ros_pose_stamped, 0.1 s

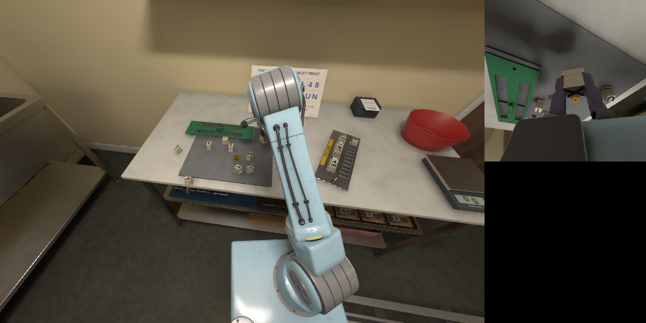R 621 65 897, 1 0 -100, -89 -46 -1, 25. Base. Camera 16 182 1450, 63 -2 -78, -4 -100 0
pose: {position: {x: 0.6207, y: 0.0649, z: 0.8972}, orientation: {x: -0.854, y: 0.520, z: -0.002, w: 0.002}}
gripper: {position: 0.0245}
base: {forward: 0.0000, left: 0.0000, turn_left: 0.000}

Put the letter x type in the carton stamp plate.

pose: {position: {x: 0.6195, y: 0.0029, z: 0.9002}, orientation: {x: -0.870, y: 0.493, z: -0.002, w: 0.002}}
gripper: {position: 0.0000}
base: {forward: -0.0001, left: -0.0001, turn_left: 0.000}
